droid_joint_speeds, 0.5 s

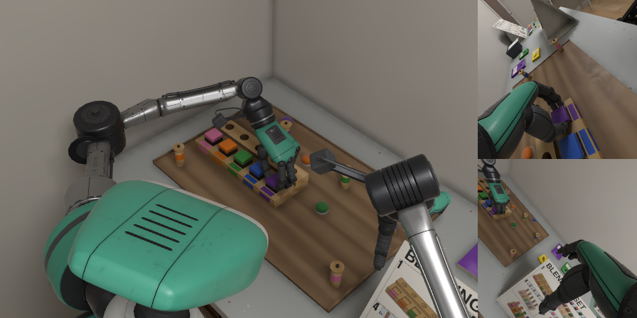R joints 144 49 -73 108 -74 96 -138, 416 -113 360, 0 -1 -100, 91 42 0, 96, tips 15 -12 123, 21 106 124, 4 106 125, -13 107 122, -28 104 102. L joints 114 70 -98 87 128 -77 -69, 528 310 58, -1 -1 -100, -13 99 -1, 27, tips 15 -24 124, 25 -66 125, 7 -66 124, -10 -43 56, -22 -42 51. Torso joints 142. Base. Camera -60 -443 1009, 40 61 -68, 83 -56 -2

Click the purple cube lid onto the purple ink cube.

[0.00, 0.01, 0.00, 0.01, 0.00, 0.00, 0.00, 0.00, 0.000, 0.000, 0.000, 0.000, 0.000, 0.000, 0.000, 0.000, 0.000, 0.000, 0.000, 0.000, 0.000, 0.000, 0.000, 0.03, 0.00, 0.04, 0.00, 0.00, -0.05, 0.04, 0.87, 0.000, 0.000, 0.000, 0.000, -0.002, 0.001, 0.001, -0.003, 0.000, 0.000, 0.000, 0.000, 0.000, 0.000, 0.000, 0.001, 0.000, 0.000, 0.000]
